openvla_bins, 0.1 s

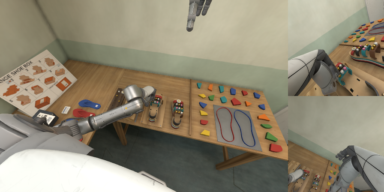R 140 -229 359, 0 62 78, 41 -72 57, 104, tips 9 -10 133, 25 112 135, 7 113 135, -11 113 131. L 56 26 820, 19 54 82, -60 72 -34, 0, tips 23 -48 87, 18 -52 135, 6 -47 80, -11 -43 71. Base. Head 24 52. Camera 762, 0 -62 -78

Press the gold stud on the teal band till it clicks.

128 128 129 128 128 128 255 128 128 128 128 128 128 128 128 128 128 128 128 130 125 124 128 128 128 0 128 128 128 128 128 128 128 128 128 128 128 128 128 128 128 128 128
